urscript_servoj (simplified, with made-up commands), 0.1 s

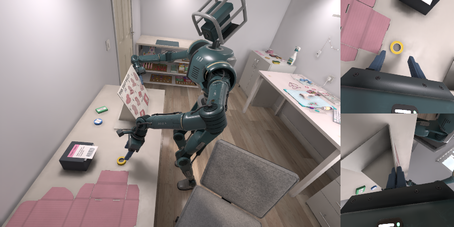R joints 55 46 -57 72 117 -92 124, 468 -211 950, -31 71 -63, -88 4 47, 3. L joints 94 73 -121 101 65 -45 49, 490 419 893, 41 5 -91, 13 -99 0, 61. Torso joints 442. Base. Camera 369 943 1551, -11 -79 -61, -99 6 10
right: servoj([0.9649, 0.8059, -0.9979, 1.2577, 2.0353, -1.6065, 2.1576])
right: rq_move(249)
left: servoj([1.6472, 1.2683, -2.1047, 1.7651, 1.1421, -0.7928, 0.8477])
left: rq_move(113)
set_torso([0.442])
set_base([0.000, 0.000, 0.0000])

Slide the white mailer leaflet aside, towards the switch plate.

right: servoj([0.9040, 0.9113, -0.9644, 1.3260, 2.0657, -1.5821, 2.1398])
right: rq_move(255)
left: servoj([1.6478, 1.2677, -2.1044, 1.7656, 1.1417, -0.7948, 0.8488])
